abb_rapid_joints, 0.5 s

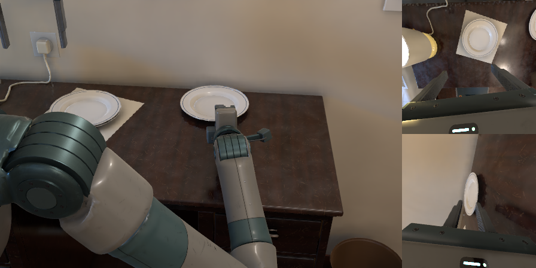R joints 5 39 -2 109 35 -34 96, 703 -408 60, 95 17 -27, -27 -5 -96, 39. L joints 100 15 -83 77 -83 101 -110, 669 42 266, 0 0 -100, 12 -99 0, 128. Torso joints 644. Camera -410 -477 778, 82 9 -57, 11 -99 0
T_ROB_R: MoveAbsJ [5.1,39.1,-2.0,109.0,34.8,-34.2,96.4], vmax, fine, tool0;
T_ROB_R: g_MoveTo 38.7;
T_ROB_L: MoveAbsJ [100.2,15.4,-83.4,76.9,-82.6,101.0,-110.2], vmax, fine, tool0;
T_ROB_L: g_MoveTo 128.0;
Set_torso [643.8];

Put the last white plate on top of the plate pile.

T_ROB_R: MoveAbsJ [9.0,36.9,-5.2,102.9,34.5,-31.8,94.1], vmax, fine, tool0;
